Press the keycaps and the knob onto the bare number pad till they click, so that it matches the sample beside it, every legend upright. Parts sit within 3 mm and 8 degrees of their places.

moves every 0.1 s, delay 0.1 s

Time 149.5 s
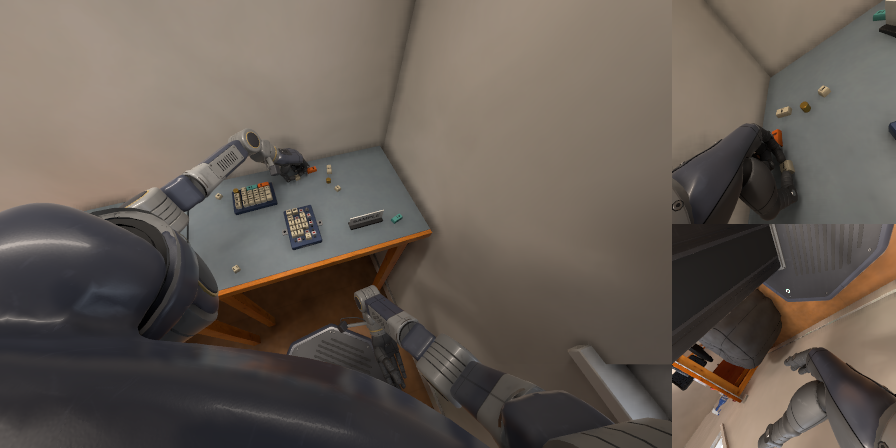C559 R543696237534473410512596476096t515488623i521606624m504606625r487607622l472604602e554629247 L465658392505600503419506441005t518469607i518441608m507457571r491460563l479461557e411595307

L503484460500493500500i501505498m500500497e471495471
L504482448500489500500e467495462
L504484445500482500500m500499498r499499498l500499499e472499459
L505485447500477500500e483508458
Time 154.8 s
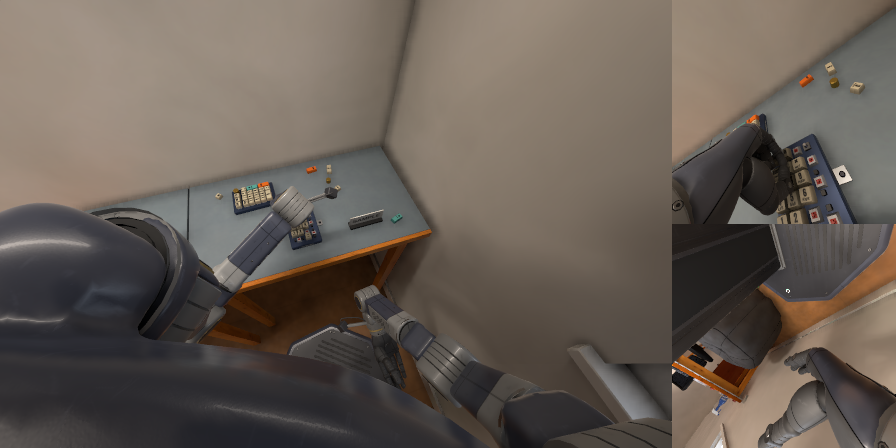C559 R543696237534473410512596476096t515488623i521606624m504606625r487607622l472604602e554629248 L469653347500600501543501410000t517460606i519448607m507456574r490460566l479461559e428626269

L501519498t501496499l501500497
L501519498m500500497r500500497
L501519498m500500497r500500497l501499498
Lm500500497l501499498
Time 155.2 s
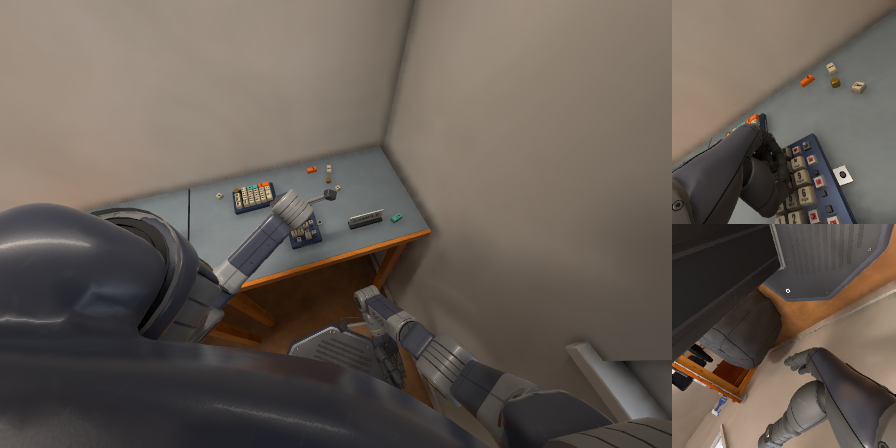C559 R542696238534473410512596476096t515488623i521606624m504606625r487607622l472604602e554629249 L468654349500600503544502410000t518460603i520449605m507456571r490460563l479461557e427626269

hold
L502516498m500500498r500500498l500500498
L502504498t500501502i499498502m499500500r500500499l501500500
L500490499t500509504i498488504m500501503r500500502l500500502
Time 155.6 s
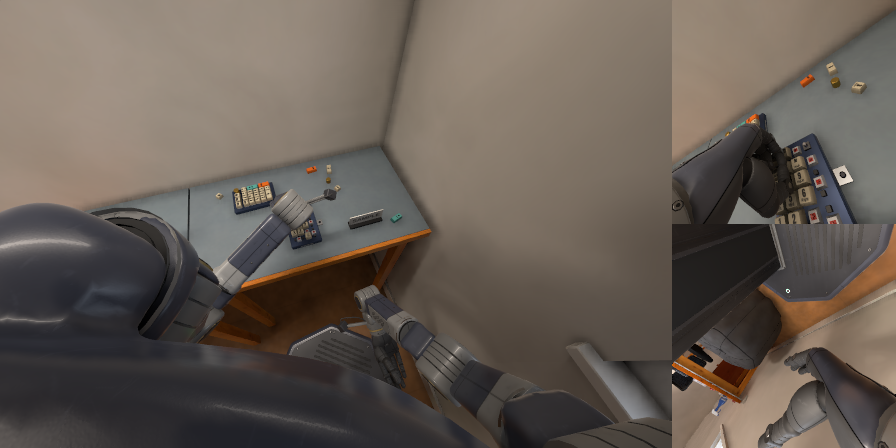C559 R543696238534473410512596476096t515488623i521606624m504606625r487607622l472604602e554629248 L469653348500600501544501410000t518460604i520449605m507456568r490460560l479460554e428626269

L494486501499499500500t499516503i497481502m500502504r500500505l500500504
L484486504500497500500i498482501m500501504r500500504
L471488508501494501500t499511501r500499503
L459489513501492501500t500505499m500498503r500500502l500500502
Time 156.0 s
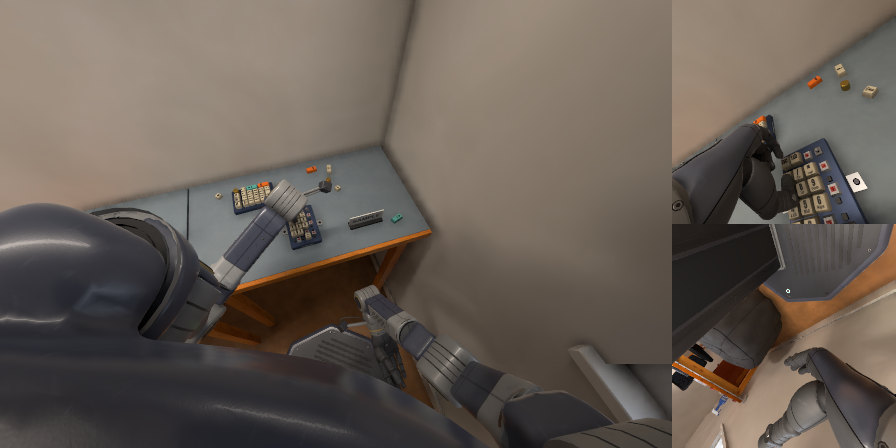C559 R542696237534473410512596476096t515488623i521606624m504606625r487607622l472604602e554629247 L462648350500600501548501412017t517475607i517429608m506458572r490460565l479460558e427626270

L447490517501490501500e485492500
L440491520501490501500m500499502r500500501l500501501e481490502
L435493522502489501500e480490503
L434496522502489501500e481490504
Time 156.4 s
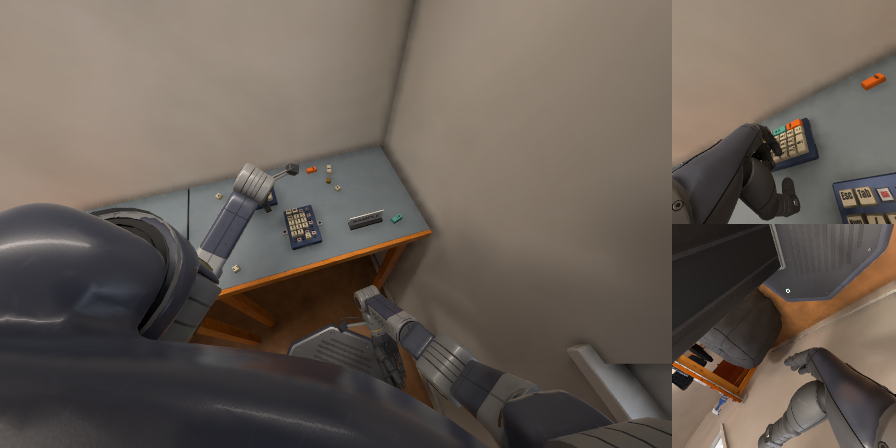C559 R543696237534473410512596476096t515488623i521606624m504606625r487607622l472604602e554629247 L440645357499600501559502419020t517478606i517428608m506456574r490460566l479460559e422623270

L435500521502489501500e483489505
L438504520502489502500e485489506
L445510518501490502500e488491507
L455516515501491501500e492493507
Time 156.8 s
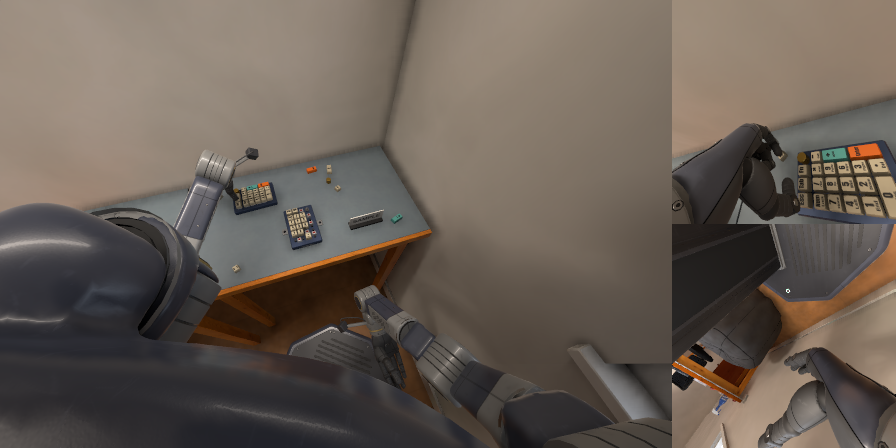C559 R543696237534473410512596476096t515488623i521606624m504606625r487607622l472604602e554629247 L410647367497600503572504431020t517478606i517428608m506456575r490460566l479461559e413618273

L468525511502493501500e498498503
L480529506501496501500
L491520502
hold
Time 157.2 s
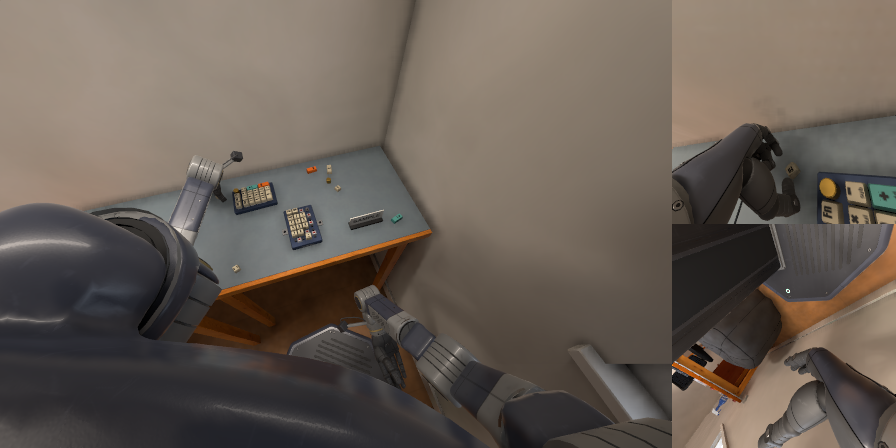C559 R543696237534473410512596476096t515488623i521606624m504606625r487607622l472604602e554629247 L399657371496600503577505436020t517478606i517428608m506456575r490460566l479461559e413617274

hold
hold
L502503498501489500500t500496500i500504500
L503506498501479500500t500495500i500505500
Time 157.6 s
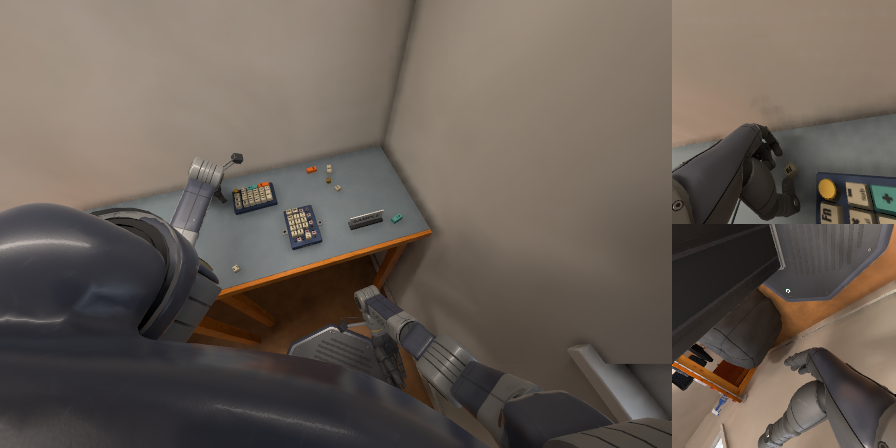C559 R543696237534473410512596476096t515488623i521606624m504606625r487607622l472604602e554629247 L399658371496600504581506441020t517477606i517429608m506456575r490460566l479461559e414618275

L503505499500484501500i500505500
L501502499i501505500
Li501505500
Lt500499500i500505500
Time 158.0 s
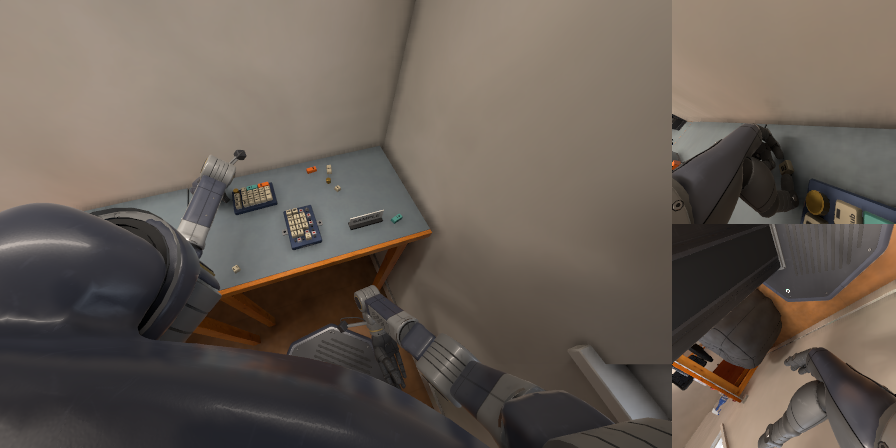C559 R543696237534473410512596476096t515488623i521606624m504606625r487607622l472604602e554629247 L400659371494600503588506453012t517473606i518435608m506456575r490460566l479461559e416618278

Lt500498500i500505500
Lt500497500i500505500
Lt500496500i500505500
Lt501496500i501505500
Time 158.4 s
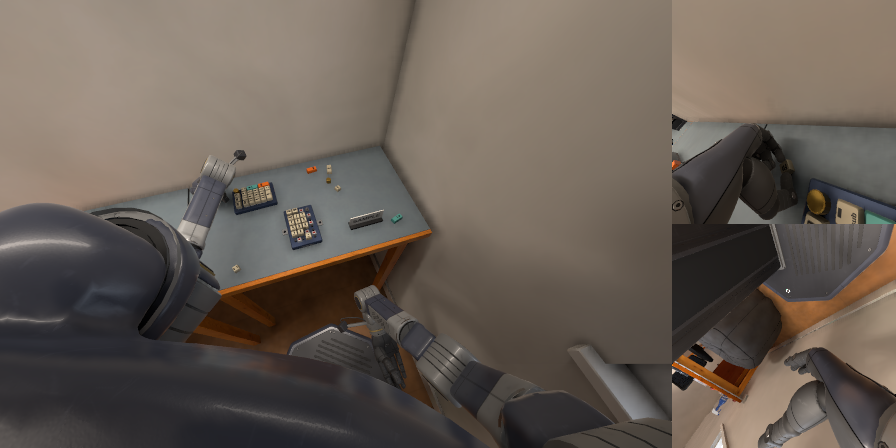C559 R543696237534473410512596476096t515488623i521606624m504606625r487607622l472604602e554629247 L400659371494600503588506453007t517470606i518440608m506456574r490460566l479461559e416618278

Li500503500
Lt501499499i501502498m500500499r500500499
L501499499t500498498i500503497m500500497r500500497l500500498
L501495499l501500497
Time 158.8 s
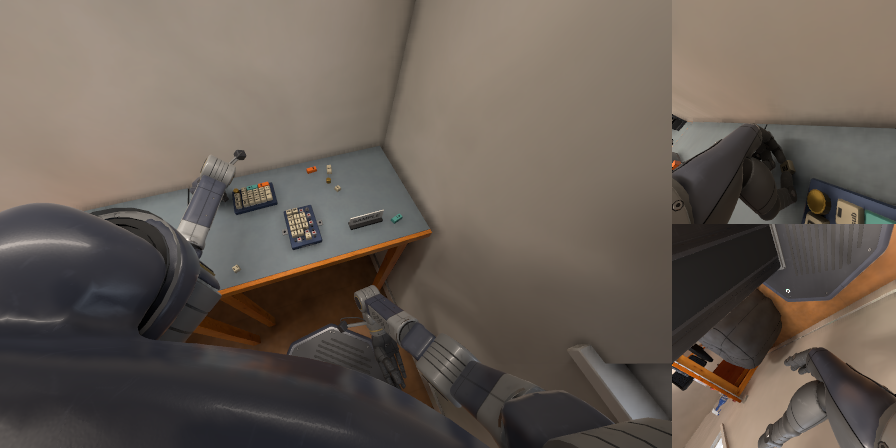C559 R543696237534473410512596476096t515488623i521606624m504606625r487607622l472604602e554629247 L400659371494600503588506453006t518469607i518441608m506456573r490460565l478461559e416618278

L503484499500503500500m500500497r500500497
L505474498500508500500m500500497r500500497l501499498e492495497
L509472497500515500500e490495491
L514476496500522500500m500500497r500500497l500499498e491498486
